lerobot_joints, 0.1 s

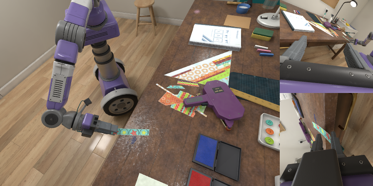R joints 107 70 -23 46 96 85 -42, -46 -762 12, 80 -37 -47, -43 20 -88, 24. L joints 21 45 0 103 63 78 50, 457 88 218, 6 -100 -7, -94 -8 34, 94. Torso joints 194. Camera 29 -1038 564, 13 59 -80, 94 -34 -10
{"right_j1.pos": 106.6, "right_j2.pos": 70.5, "right_j3.pos": -23.1, "right_j4.pos": 46.0, "right_j5.pos": 95.9, "right_j6.pos": 84.6, "right_j7.pos": -41.6, "right_grip.pos": 25, "left_j1.pos": 20.8, "left_j2.pos": 44.7, "left_j3.pos": 0.4, "left_j4.pos": 102.6, "left_j5.pos": 62.9, "left_j6.pos": 78.3, "left_j7.pos": 50.4, "left_grip.pos": 100, "t1.pos": 194.3}

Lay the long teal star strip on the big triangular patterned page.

{"right_j1.pos": 106.7, "right_j2.pos": 70.5, "right_j3.pos": -23.1, "right_j4.pos": 46.0, "right_j5.pos": 95.9, "right_j6.pos": 84.6, "right_j7.pos": -41.6, "right_grip.pos": 0, "left_j1.pos": 20.8, "left_j2.pos": 44.7, "left_j3.pos": 0.4, "left_j4.pos": 102.6, "left_j5.pos": 62.9, "left_j6.pos": 78.3, "left_j7.pos": 50.4, "left_grip.pos": 100, "t1.pos": 194.2}
